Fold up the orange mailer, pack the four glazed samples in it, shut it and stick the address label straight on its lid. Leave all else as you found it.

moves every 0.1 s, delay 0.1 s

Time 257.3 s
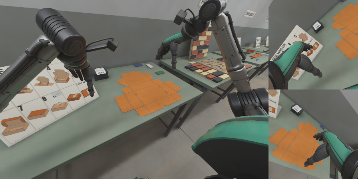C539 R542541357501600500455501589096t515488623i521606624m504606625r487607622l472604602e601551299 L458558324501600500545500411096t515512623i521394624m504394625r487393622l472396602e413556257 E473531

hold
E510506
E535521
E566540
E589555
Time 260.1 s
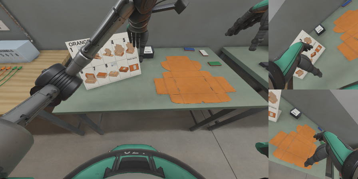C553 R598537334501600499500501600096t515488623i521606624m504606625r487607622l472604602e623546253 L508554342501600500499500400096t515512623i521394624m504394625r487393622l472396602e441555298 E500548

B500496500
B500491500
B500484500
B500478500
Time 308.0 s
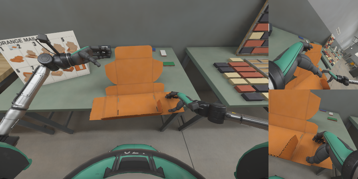C553 R553621313450586510500488599072t515504624i521591626m504591626r488592622l472593608e628538233 L464561345597515479479504402096t515512623i521394624m504394625r487393622l472396602e394580252 E500548

hold
hold
Rt492501500
Rr499495500
hold
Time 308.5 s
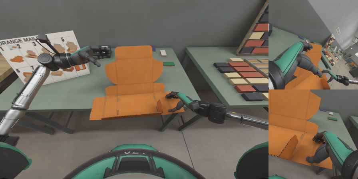C553 R553621313450586509500489599071t515504624i521591626m504591626r488592622l472593608e628538233 L464561345597515479479504402096t515512623i521394624m504394625r487393622l472396602e394580252 E500548

hold
Rt492500500r498494501
hold
Rt492499499
R501507500500501500500
hold
Rt492499499r499494500
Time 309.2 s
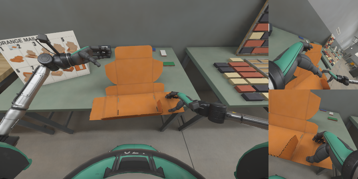C553 R553621313450586509500489599072t515504625i521591626m504591626r487592622l472593608e628538233 L464561345597515479479504402096t515512623i521394624m504394625r487393622l472396602e394580252 E500548

Rt492499499
hold
Rt492498499
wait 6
Rr499496501
hold
hold
hold
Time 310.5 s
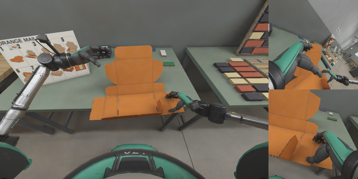C553 R553621313450586510500488599072t515503624i521591626m504591626r487591622l472593608e628538233 L464561345597515479479504402096t515512623i521394624m504394625r487393622l472396602e394580252 E500548

Rt491498500
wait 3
Rr499497500
Rt491497498
hold
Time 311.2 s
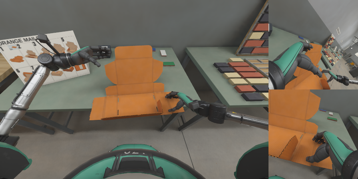C553 R553621313450586510500489599072t515504625i521591626m504591626r487591622l472593608e628538233 L464561345597515479479504402096t515512623i521394624m504394625r487393622l472396602e394580252 E500548

hold
R501506500
Rt492496499
R501507500
hold
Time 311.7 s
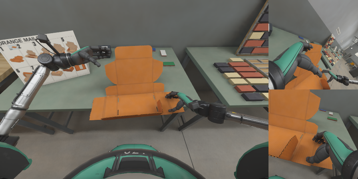C553 R553621313450586510500489599073t515503624i521591626m504591626r487590621l472593608e628538233 L464561345597515479479504402096t515512623i521394624m504394625r487393622l472396602e394580252 E500548

R501507499r499498500
hold
hold
hold
Rr499498501
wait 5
Rt492495499
Rt492495499r499499501
Rt492495498
hold
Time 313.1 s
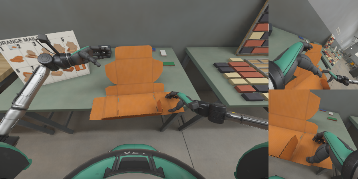C553 R553621313450586510500489599072t515504624i521591626m504591626r488591622l472593608e628538233 L464561345597515479479504402096t515512623i521394624m504394625r487393622l472396602e394580252 E500548

Rr499499500
hold
Rt492497499
R502502500t492492499i500505500m500505500r499505500l500504498 L495502500502503503500
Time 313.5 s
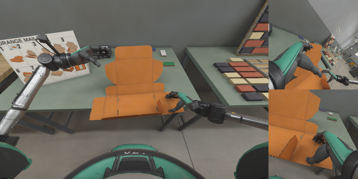C553 R553621313450586510500488599073t515503624i521591626m504591626r488591622l472593608e628538233 L464561345597515479479504402096t515512623i521394624m504394625r487393622l472396602e394580252 E500548

R503491500499499499500t492487499i500510500m500510500r499508500l500508496 L481506497509510510500
R503480504498499497500t493482497i500511500m500514500r499518499l500510495 L469508495515515515500
R500475507496499493500t502489498i500507499r500512500 L467509494516515516500
R497476506493498489500t507497500i500505498r501507500 L469509494515515515500
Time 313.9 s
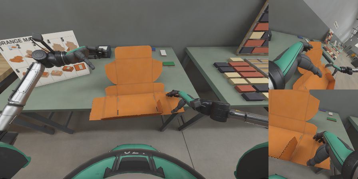C553 R554617313452587508500490600096t507490622i521601626m504601626r487601622l473598606e628534233 L456564343591530471466512407096t515512623i521394624m504394625r487393622l472396602e393577254 E500548

R495474507491496485500r501500500l499504498 L471511492516516516500
R494470509489495482500e495544508 L473513490517517517500
R492468508487494480500t502501501e486567521 L477516488517517518500
R489468506486494480500e475568540 L482518486517517518500
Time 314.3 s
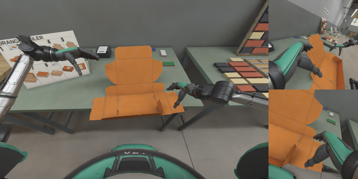C553 R553606317471596496495503600096t514487622i521602625m504606626r487607622l472604603e628541235 L443570339573557462442523422096t515512623i521394624m504394625r487393622l472396602e391572259 E500548

R477469498488494482500 L487520484518518518500
R464473486491495484500 L490522482518518518500
R458481475495497489500 L493524480518518518500
R456489470498499495500 L494525479518518518500
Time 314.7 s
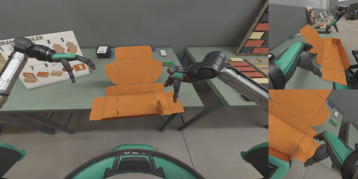C553 R545593315497597477491522597096t515487623i521602625m504606626r488607621l471604602e616564254 L436580332544583466418522446096t515512623i521394624m504394625r487393622l472396602e389569258 E500548

R457495468e475510530 L496525477518518518500e487493481
R458497468e479498531 L496527477518518518500
R460503472e480491531 L497531478517517517500
R460511477e478490530 L498534479515515516500
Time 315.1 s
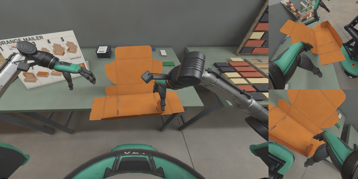C553 R527590302501597476491524597096t515487623i521602625m504606626r488607621l471604602e605568268 L432592324512598484404508475096t515512623i521394624m504394625r487393622l472396602e383566251 E500548

R466521485499500500500e479498522 L502537482510510511500
R474529493e482508510 L505536487505505505500
R483533498 L506529492502502501500
R491533499 L505520496
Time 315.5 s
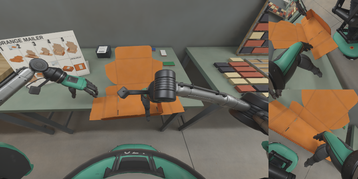C553 R512598295502597475491525596096t515487623i521602625m504606626r488607621l471604602e596568278 L432607317494600499401494490096t515512623i521394624m504394625r487393622l472396602e381565242 E500548

R497528500 L503516497
R500522500 L502515498
R500517501 L501515498
R500514501 L500515499
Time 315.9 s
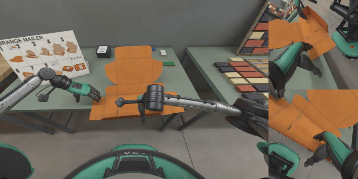C553 R510610295502597475491525596096t515487623i521602625m504606626r488607621l471604602e595572275 L433615315495600500401495491096t515512623i521394624m504394625r487393622l472396602e381567240 E500548

R500511502 L500511500
R500509501
R500506500
hold
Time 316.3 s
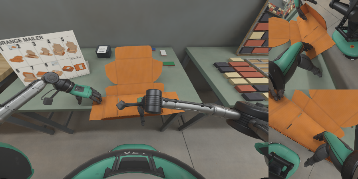C553 R510615295502597475491525596096t515487623i521602625m504606626r488607621l471604602e596573273 L433620315495600499401495491096t515512623i521394624m504394625r487393622l472396602e382569239 E500548

hold
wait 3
L500500499
hold
R500500500
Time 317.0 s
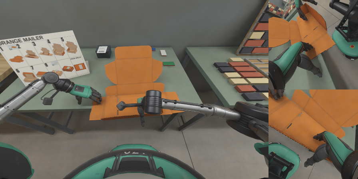C553 R510616295502597475491525596096t515487623i521602625m504606626r488607621l471604602e596574273 L433620315495600500401495491096t515512623i521394624m504394625r487393622l472396602e382569239 E500548

hold
hold
hold
hold
hold
L500499500
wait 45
R500502500 L500501500
R500508499 L500504500
R501511499 L499507500
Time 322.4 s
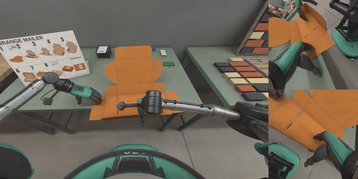C553 R510617295502597475491525596096t515487623i521602625m504606626r488607621l471604602e596574273 L433620315495600500401495491096t515512623i521394624m504394625r487393622l472396602e382569239 E500548

R501509499 L499507499
R500508498 L499507499
R500507499m499502500
R500505500 L500505501
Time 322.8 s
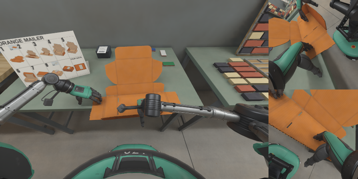C552 R510619295501597478491522597096t515487623i521602625m504605625r488607621l471604602e596574273 L433621316496600501401497491096t515512623i521394624m504393624r487393622l472396602e382569239 E500548

R500505502497501500500m500502501 L500506505499501502500m500500502
R499505504497502500500 L500506510499502502500m499500502
R499506507497503500500m500504501 L499506515499503503500
R498506508497504500500 L499506519499503503500
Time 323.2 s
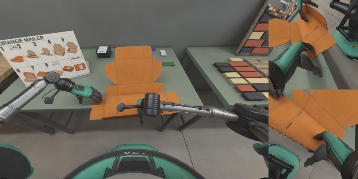C552 R509619297501597478493522597096t515487623i521602625m504602625r488607621l471604602e595575273 L433621319497600501400497493096t515512623i521394624m507394625r487393622l472396602e383570242 E500548

R498507509497504500500m500508500 L499506520499503503500
R498507509497503500500m500512500 L499506518499502503500m496502502
R499506508497502500500m500516499 L499506515499501503500m495503502
R499506507497502500500m501520499 L499506512499501503500
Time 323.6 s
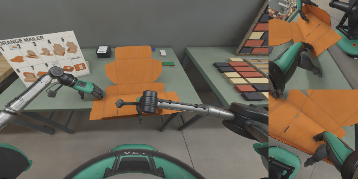C552 R508619299500597477498523597095t515487623i521602625m503594626r488607621l471604602e593576274 L434621325497600501400497498096t515512623i521394624m507391625r487393622l472396602e387573249 E500548

Rm501522498 Lm494505502
Rm501521497
Rm501522497 Lm495507501
Rm501523496
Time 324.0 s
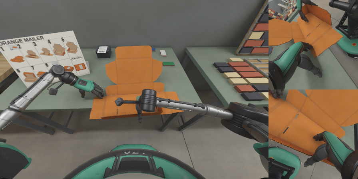C552 R508619300500597477499523597096t515488623i521602625m504600626r488607621l471604602e593576275 L434621327497600501400497500096t515512623i521394624m505390625r487393622l472396602e389574251 E500548

Rm501523496 Lm496508501
Rm500522495
Rm500520495 Lm498507502
Lm498507502
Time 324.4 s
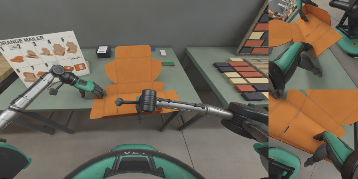C552 R508619300500598478499522598096t515487623i521602625m504607625r488607621l471604602e592576275 L434621327497600501400497500096t515512623i521394624m502392625r487393622l472396602e389574251 E500548

R501506503 L499507502m499508502
hold
R500506503m500512497
Rm500507499 L498507502
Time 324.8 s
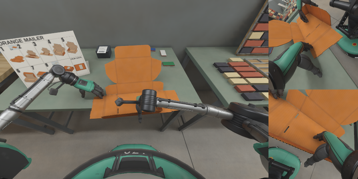C552 R508619300500598478499522597096t515487623i521602625m504615623r488607621l471604602e593576275 L434621327497600501400497500096t515512623i521394624m503393625r487393622l472396602e388574251 E500548

Rm500505500 Lm499508503
Rm500503500 Lm500508503
Rm500502500
Rm500500501
Rm500499501 L498507501m499509502
Rm500498501
Rm500496502 Lm499509502
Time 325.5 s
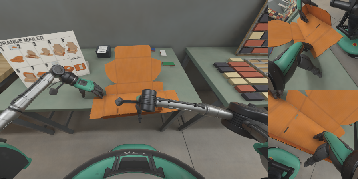C552 R508619301500598478499522598096t515488623i521602625m504614624r488607621l471604602e592576275 L434620327498600501400498500096t515512623i521394624m504393625r487393622l472396602e388574251 E500548

Rm500495502
Rm500494502 Lm499509502
Rm500493502
Rm500492502
Rm500491503
Rm500490503 Lm499510502
Rm500490503
Rm500489503
Rm500488503
Rm500487503
Rm500486503
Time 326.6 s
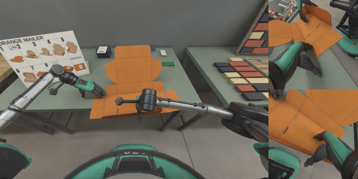C553 R508619301499598478499522598096t515487623i521602625m504611625r488607621l471604602e592575274 L434620327498600501400498500096t515512623i521394624m504393625r487393622l472396602e388574251 E500548

Rm500486503
Rm500485503
Rm500485502
Rm500485502
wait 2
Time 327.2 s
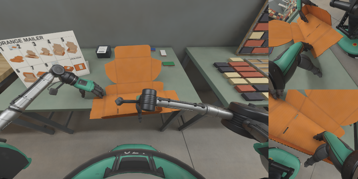C553 R508619301500598478499522598096t515487623i521602625m504603625r488607621l471604602e592575274 L434620327498600501400498500096t515512623i521394624m504393625r487393622l472396602e388574251 E500548

Rm500493502 Lm498511501
Rm500494502
Rm500495502
Lm498511502
Rm500496502
Rm500497502
Lm499511503
Rm499498501
R500506498m499499501
hold
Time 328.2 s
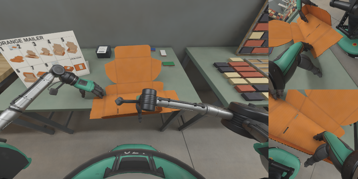C553 R508619301499598478499522598096t515487623i521602625m504603626r488607621l471604602e592575274 L434621327498600501400498500096t515512623i521394624m504393625r487393622l472396602e389574251 E500548

Rm500500501
hold
Rm500501501
hold
Rm500502500
hold
Rm499503500
hold
Rm499503501
R502506499497496500500
R506508499497488500500m500504501
R509509499497482500500 Lm500511502
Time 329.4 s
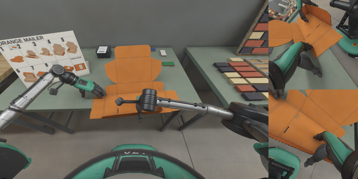C552 R508619301500598478497522597096t515487623i521602625m503605625r488607621l471604602e593575274 L434621327498600501400498500096t515512623i521394624m504393625r487393622l472396602e389574251 E500548

R510509499496480500500m500505500 Lm500512502
R510508500496480500500
R510509501496480500500m500505500
R509509501496481499500
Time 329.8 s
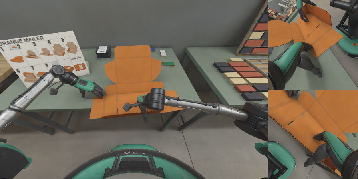C552 R512619301506598480470521593096t515487623i521602625m503605625r488607621l471604602e600571271 L434621327498600501400498499096t515512623i521394624m504394625r487393622l472396602e388574251 E500548

R509509502496481499500m501506501
R510509503495480499500m501506501
R510509503495480499500
R509509503495480499500
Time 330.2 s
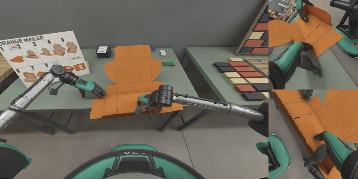C552 R516619302511598483445521581096t515487623i521602625m503605625r488607621l471604602e606566269 L434621327498600501400498499096t515512623i521394624m504394625r487393622l472396602e388574251 E500548

R508510504496480498500t499501500m502506500
R507510504496484498500
hold
hold
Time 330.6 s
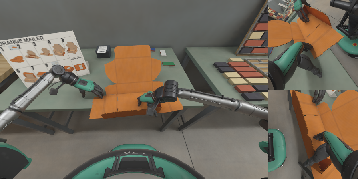C552 R519619304515598487425520564096t515488623i521602625m503606625r488607621l471604602e610562267 L434621327498600501400498499096t515512623i521394624m504394625r487393622l472396602e388574251 E500548

R500509499
hold
Rm502506501
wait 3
Rm502507500
R500509499495499497500
Rt499500499
hold
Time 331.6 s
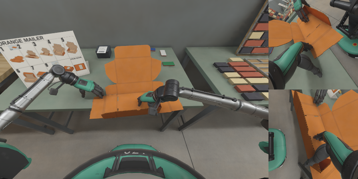C552 R519619304514598487424520563096t515488623i521603625m504606626r488607621l471604602e610562267 L434620327497600501400497499096t515512623i521394624m504394625r487393622l472396602e388574251 E500548

Rt500500499 Lm499511502
Rt500502501
Rt501503501m502508499
Rt500505501 Lm500511502
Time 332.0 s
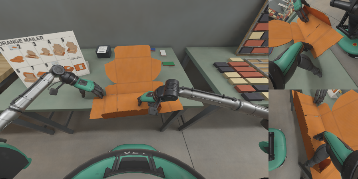C552 R519619304515598487424520562096t515489622i521603625m504606626r488607621l471604602e610562267 L434620327497600501400497499096t515512623i521394624m504394625r487393622l472396602e388574251 E500548

hold
R500509499t500502501
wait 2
Rt500501500
Rt500500499
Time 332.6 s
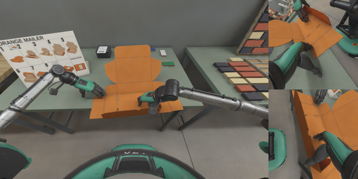C552 R519619304515598486424520562096t516493624i521603625m504607625r488607621l471604602e610562267 L434620327497600501400497499096t515512623i521394624m504394625r487393622l472396602e388574251 E500548

hold
Lm500510502
Rt500501501
Rt500501501
hold
hold
hold
Rt499500500m502507500
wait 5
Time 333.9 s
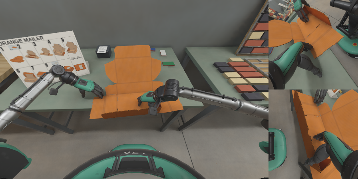C552 R519619304515598486424520562096t515492624i521604625m504607625r488607621l471604602e610562267 L434620327497600501400497499096t515512623i521394624m504394625r487393622l472396602e388574251 E500548

Lm499510502
hold
hold
hold
hold
hold
Rt500500499
hold
Rm502506501
hold
hold
hold
hold
hold
Rm503507499
hold
hold
Rm502507500
hold
Rm502507500 Lm500510502
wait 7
Lm500510503
hold
hold
Rm501507500
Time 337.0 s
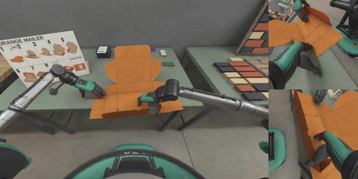C552 R519619304515598487424520562096t516492623i521604625m504606625r488607621l471604602e610562267 L434620327498600501400498499096t515512623i521394624m504394626r487393622l472396602e388574251 E500548

hold
hold
Lm499510501
hold
Rm502508500
hold
Lm500509502
hold
hold
hold
hold
hold
hold
Rm502508499
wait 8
Rm502507500
hold
hold
hold
hold
hold
hold
hold
Lm499510501
hold
L499501502500500500500
L498497504499499502500
L496491507m500503501
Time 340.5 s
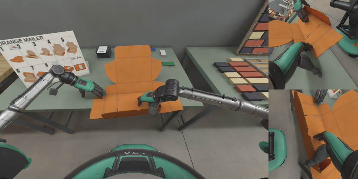C553 R519619304515598486424520562096t516492623i521604625m504606625r488607621l471604602e610562267 L434620327498600501400498499096t515512623i521394624m503401626r487393622l472396602e388574251 E500548

Rm502508500 L495489513499498501500m501494499
Rt500500501 L493491522500497497500m501492499
L493496532498495494500m501493499
L494499539496494492500m500496500
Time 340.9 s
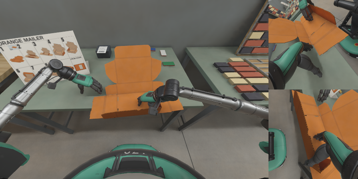C553 R520619304515598487424520562096t516491623i521604625m504606625r488607621l471604602e610562267 L431616334499600500400499496096t515512623i521394624m504396625r487393622l472396602e390574255 E500548

Rm502508500 L501502535491495493500
L511505524486498495500
Rt500501500m502509499 L518506512483500497500
L521507504483501498500
